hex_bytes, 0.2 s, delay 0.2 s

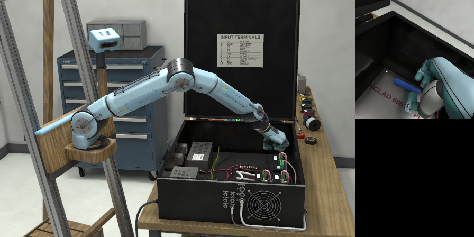R 403 831 1867, -1 97 26, 100 3 -9, 15, tips 17 26 106, 18 68 108, 6 44 74, -10 40 66, -22 39 59. Camera 1633, -1 34 94, 100 3 0

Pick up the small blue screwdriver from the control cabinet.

84982C873800800800D99800800800800800800800800800800800800800800800
